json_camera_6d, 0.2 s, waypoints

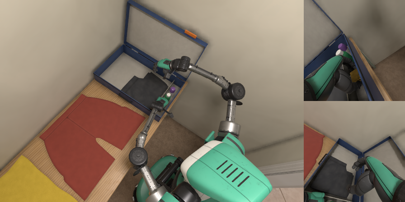R 49 -164 1126, -15 43 89, -72 -66 20, 53, tips 15 13 125, 23 81 125, 6 81 126, -10 40 66, -21 40 59. L 73 51 1334, -14 43 89, -55 72 -43, 36, tips 15 -21 124, 23 -71 125, 7 -71 125, -10 -43 56, -22 -42 51. Base. Camera 1265, 14 -43 -89
{"right": {"position": [0.049, -0.164, 1.126], "rotation": [-0.673, 0.619, -0.404, -0.725, -0.660, 0.196], "gripper": 0.053, "thumb": [0.015, 0.013, 0.125], "index": [0.023, 0.081, 0.125], "middle": [0.006, 0.081, 0.126], "ring": [-0.010, 0.040, 0.066], "little": [-0.021, 0.040, 0.059]}, "left": {"position": [0.073, 0.051, 1.334], "rotation": [0.824, 0.550, -0.135, -0.550, 0.718, -0.427], "gripper": 0.036, "thumb": [0.015, -0.021, 0.124], "index": [0.023, -0.071, 0.125], "middle": [0.007, -0.071, 0.125], "ring": [-0.010, -0.043, 0.056], "little": [-0.022, -0.042, 0.051]}, "base": [0.000, 0.000, 0.000]}

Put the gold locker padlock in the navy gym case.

{"right": {"position": [0.049, -0.164, 1.126], "rotation": [-0.673, 0.619, -0.404, -0.725, -0.660, 0.196], "gripper": 0.053, "thumb": [0.015, 0.013, 0.125], "index": [0.023, 0.081, 0.125], "middle": [0.006, 0.081, 0.126], "ring": [-0.010, 0.040, 0.066], "little": [-0.021, 0.040, 0.059]}, "left": {"position": [0.072, 0.057, 1.344], "rotation": [0.824, 0.551, -0.134, -0.550, 0.719, -0.426], "gripper": 0.021, "thumb": [0.016, -0.032, 0.122], "index": [0.023, -0.066, 0.124], "middle": [0.006, -0.066, 0.124], "ring": [-0.011, -0.043, 0.056], "little": [-0.021, -0.041, 0.052]}, "base": [0.000, 0.000, 0.000]}
